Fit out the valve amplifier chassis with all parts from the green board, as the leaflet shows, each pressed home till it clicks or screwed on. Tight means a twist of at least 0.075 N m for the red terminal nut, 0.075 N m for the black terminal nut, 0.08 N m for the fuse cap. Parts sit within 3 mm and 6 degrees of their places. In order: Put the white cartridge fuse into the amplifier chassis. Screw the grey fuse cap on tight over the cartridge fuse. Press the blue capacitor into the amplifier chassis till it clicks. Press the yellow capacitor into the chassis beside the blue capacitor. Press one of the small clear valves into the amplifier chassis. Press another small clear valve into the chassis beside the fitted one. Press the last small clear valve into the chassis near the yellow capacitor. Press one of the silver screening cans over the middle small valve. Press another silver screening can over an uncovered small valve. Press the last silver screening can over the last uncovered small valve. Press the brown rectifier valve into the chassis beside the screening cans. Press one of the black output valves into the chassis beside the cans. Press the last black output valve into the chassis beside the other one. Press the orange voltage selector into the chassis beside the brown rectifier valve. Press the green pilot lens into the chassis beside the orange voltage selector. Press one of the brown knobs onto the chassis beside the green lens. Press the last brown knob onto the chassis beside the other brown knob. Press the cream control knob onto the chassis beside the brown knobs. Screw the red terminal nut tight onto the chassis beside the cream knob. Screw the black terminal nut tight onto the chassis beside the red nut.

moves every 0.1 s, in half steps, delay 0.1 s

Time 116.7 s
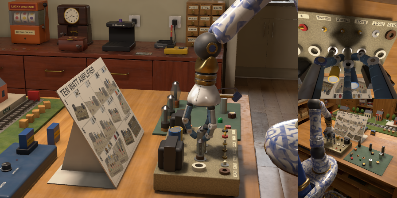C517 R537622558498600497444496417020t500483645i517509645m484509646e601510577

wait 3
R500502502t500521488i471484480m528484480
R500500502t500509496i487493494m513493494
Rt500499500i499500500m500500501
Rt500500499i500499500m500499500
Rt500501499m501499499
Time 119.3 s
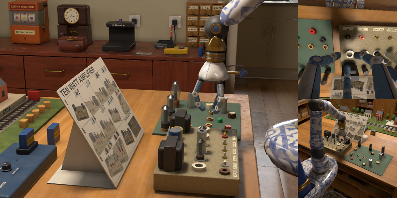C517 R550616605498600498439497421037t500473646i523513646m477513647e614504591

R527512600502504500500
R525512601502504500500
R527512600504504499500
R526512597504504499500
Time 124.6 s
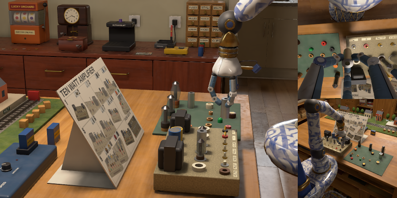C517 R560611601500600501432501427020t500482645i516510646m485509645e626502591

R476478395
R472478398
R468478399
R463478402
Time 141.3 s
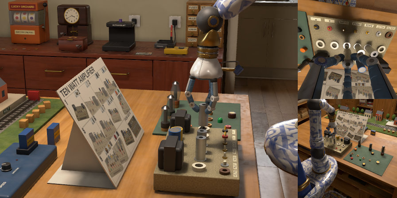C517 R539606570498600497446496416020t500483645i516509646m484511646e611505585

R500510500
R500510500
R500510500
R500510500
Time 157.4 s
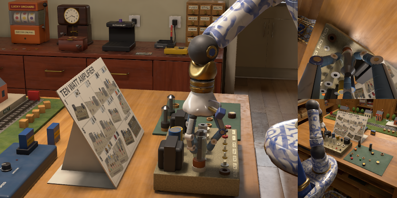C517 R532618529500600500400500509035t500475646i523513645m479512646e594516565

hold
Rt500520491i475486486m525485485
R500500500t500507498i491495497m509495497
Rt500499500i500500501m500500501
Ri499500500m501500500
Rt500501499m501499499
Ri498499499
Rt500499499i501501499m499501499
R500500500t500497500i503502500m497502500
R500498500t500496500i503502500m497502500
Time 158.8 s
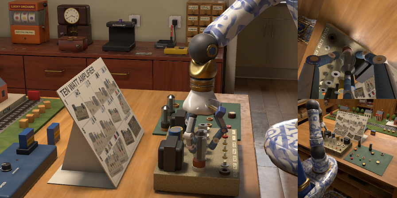C517 R532615529500600500400500509047t500469646i528516646m473516646e595515566

R497430523500496500500t500503501i497498501
R492430545500490500500
R488454571500480500500t500507498i492495497m507495497
R483482588502472500500t500501500i499499500m500499501
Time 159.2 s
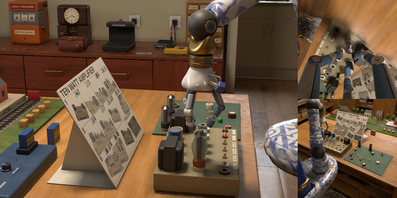C517 R531603536499600499400499504041t500471647i525514647m476514646e599512570

R481502597502468500500
R482510601502468500500
R483514603502470500500m499501500
R483514603502472500500
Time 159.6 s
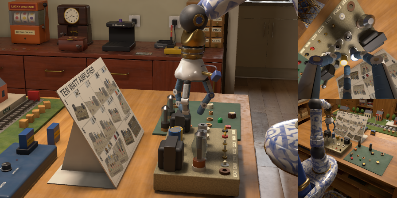C517 R527604561500600500403500477040t500472647i524513647m476513647e600509580

R482514601500472500500
R482514601500470500500
R482514601502470500500
R483512603502470500500
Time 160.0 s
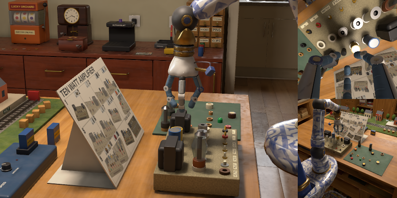C517 R523607582500600499410500457040t500472647i524513647m476514646e597510586

R483512603502470500500
R482514601500470502500
R480514601500470502500
R482512601502472501500
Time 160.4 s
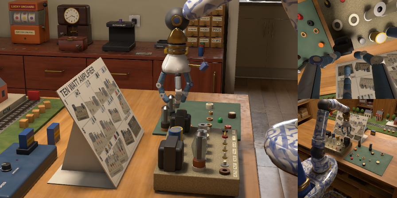C517 R520609602500600499420499440040t500472647i524513647m476514646e594512592

R483514603502470500500
R482516599502470500500
R483522588502474501500
R487524569500478502500
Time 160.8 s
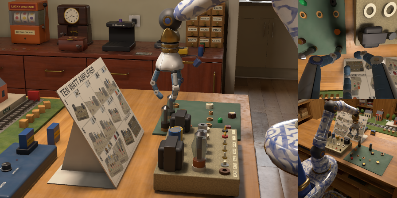C517 R516614626501600500437500422040t500472647i524513647m476514646e586517603

R494524545
R497524521502496501500
R499514506
R499504502
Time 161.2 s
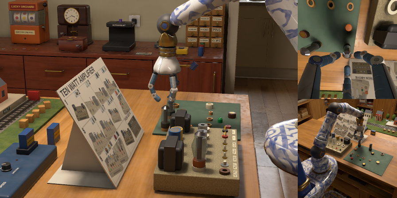C517 R515618632500600500442500419040t500472647i524513647m476514646e584520607

R500502502500500500500
hold
hold
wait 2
R498516499
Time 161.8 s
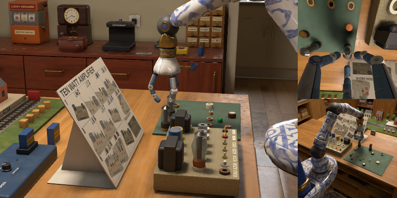C517 R515619632500600500442500419040t500472647i524513647m476514646e584520607

R498532499
R498538500
R498536500
R498526500
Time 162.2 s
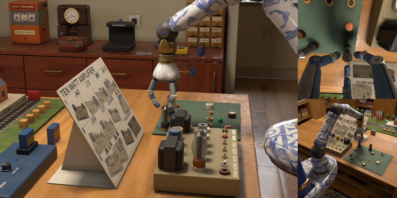C517 R514624632500600500442500419040t500472647i524513647m476514646e581522607

R500518500t500503500i497499500m502499500
R502512500t500505500i495498500m504498500
Rt500505500m504498500
Rt500505500i495497500m504498500
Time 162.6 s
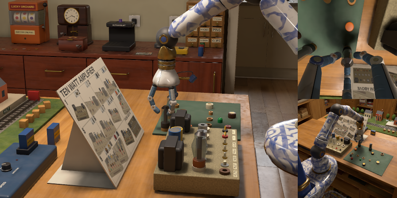C517 R514629632500600500442500419034t500476647i521512647m478513647e580524608

Rt500505500i495497500m504498500
R500500500t500505500i495497500m504498500
Rt500501499i498499499m501499499
Rt500511495i486492492m514492493
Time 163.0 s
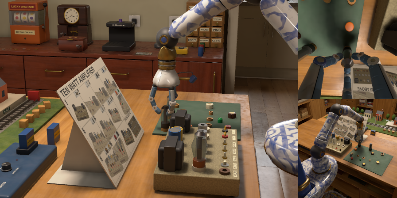C517 R514629632500600500442500419027t500479647i518511648m481511647e580524608

Rt500521489i474485483m525485484
Rt500527484i468481475m532482476
Rm532482477
R500496500i469482476
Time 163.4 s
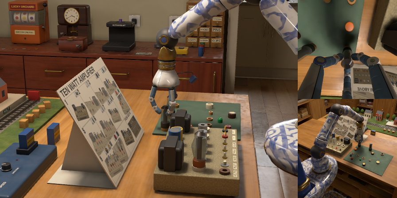C517 R514629632500600500442500419023t500481646i516510646m482510646e580524608

R500488500t500525486i469482477
R502476500
R510466498
R523460493
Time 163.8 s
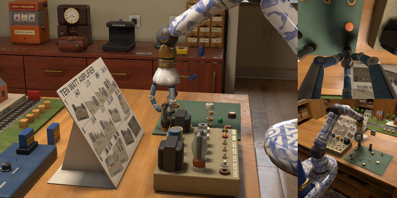C517 R514625632500600500442500419023t500481646i516510646m482511646e582521607

R551458482
R580460471
R595466466
R595470459500498498500
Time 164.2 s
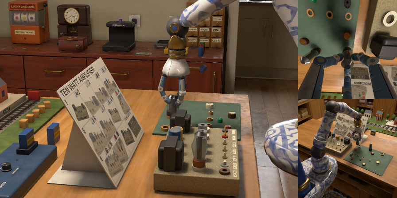C517 R527617627499600500442500419023t500481646i516510646m482511646e596511602

R584470446
R570468428
R543466412
R518468401498498499500
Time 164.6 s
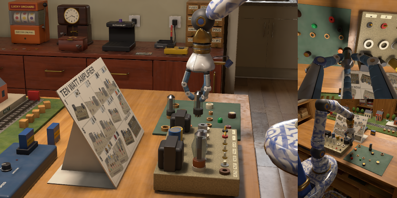C517 R543611616499600501443500418023t500481646i516510646m482511646e610505597

R495472397
R480478396
R476500405500498498500
R480522421
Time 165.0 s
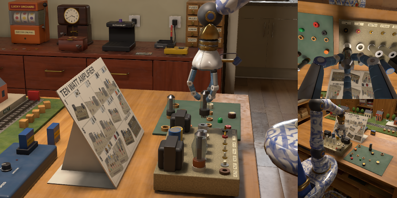C517 R543605595499600500443500418023t500481646i516510646m482511646e615504591

R489532451
R495528481
R500518498
R500508500
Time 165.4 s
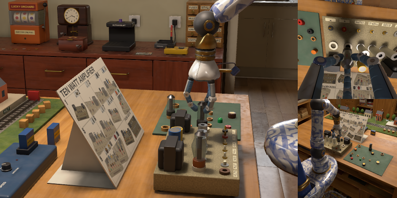C517 R540611584500600501444501417023t500481646i516510646m482511646e609505590

hold
hold
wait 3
R502500500
R506502499
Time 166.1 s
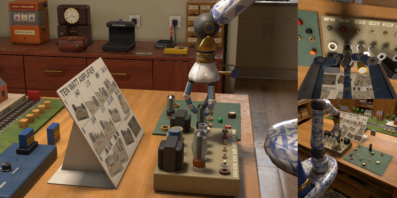C517 R540612584500600500444500417023t500481646i516510646m482511646e609505590

R505504497
R503506497
R502510500
R500510502
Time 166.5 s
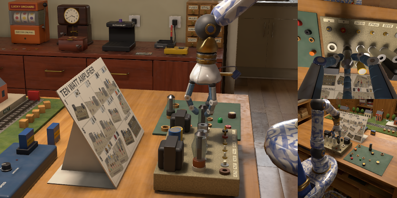C517 R541613583500600500444500417023t500481646i516510646m482511646e609505590

R500510500
R500510500
R500512500
R500512500
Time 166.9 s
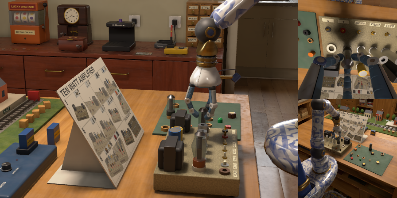C517 R541615583500600500444500417023t500481646i516510646m482511646e607506590

R500514500
R500516500
R500518500
R498520500
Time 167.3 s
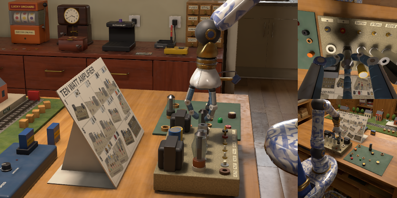C517 R541616583500600500444500417023t500482645i516510646m482511645e607506590

R498524500
R500522500
R498500500
hold
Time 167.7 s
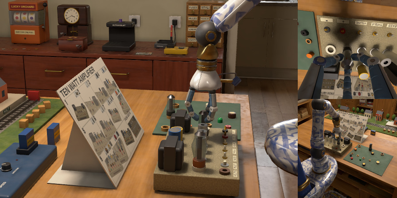C517 R541617583500600500444500417023t500481645i516510645m482510645e606506590

hold
hold
hold
hold
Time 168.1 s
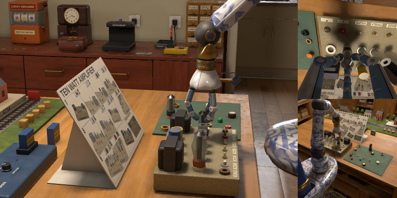C517 R541617583500600500444500417026t500480646i517510646m481511646e606506590

R498500500t500515493i481489489m519489490
Rt500501499i498499499m502499499
Rt500499500i499500500m501500500
R500500500t500501500i499500500m501500500
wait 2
R498500500t500499499i501500499m499500499
R498498500t500497499i503501499m497501499
Rt500496499m497502499
R500492502i502501500m498501500
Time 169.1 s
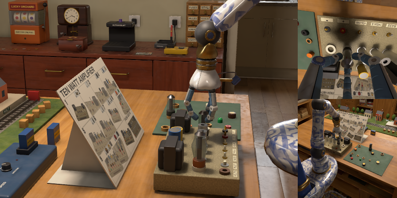C517 R541617583500600500444500417030t500477646i520511646m479512645e606506590

R499472504t500499500i502501500m500500501
R497454513t500498501i503502501m499501501
R491450539t500497501i503502501
R483456568m498501501
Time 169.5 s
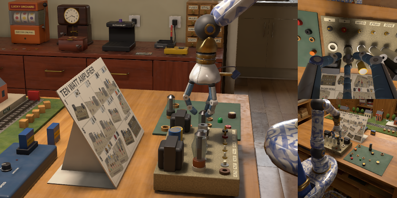C517 R540610585500600500444500417036t500474646i522513646m477513646e610505591

R478478583500498498500m499501500
R474498592
R473510597500498500500
R475512596m499500500
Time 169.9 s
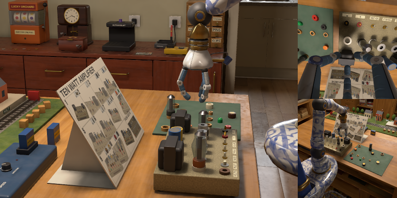C517 R536606601501600499445500417039t500472646i524514647m476514646e608506594

R475512596502498501500
R475510594
R475510594
R475512596500498502500
